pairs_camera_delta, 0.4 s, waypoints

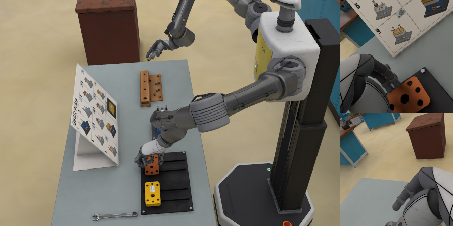R -108 -290 2025, -72 68 16, -25 -47 85, 11, tips 15 31 134, 17 71 135, 7 47 80, -11 44 71. L -77 211 1650, 5 75 66, 100 -8 2, 53, tips 13 -16 134, 26 -86 135, 7 -86 135, -11 -44 65. Base. Camera 1279, -3 -75 -66

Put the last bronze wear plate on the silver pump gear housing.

R: position x=+0 y=+0 z=+0 grip=+1 thumb thumb_x=+0 thumb_y=+0 thumb_z=+0 index index_x=+0 index_y=+0 index_z=+0 middle middle_x=+0 middle_y=+0 middle_z=-1 ring ring_x=+0 ring_y=+0 ring_z=+0 | L: position x=-1 y=-16 z=-13 rotation rx=+0.0 ry=+0.0 rz=+0.1 grip=-15 thumb thumb_x=+1 thumb_y=-15 thumb_z=-2 index index_x=-1 index_y=+7 index_z=+0 middle middle_x=+0 middle_y=+8 middle_z=-2 ring ring_x=+0 ring_y=-2 ring_z=-4 | base forward=+0 left=+0 turn_left=+0.0
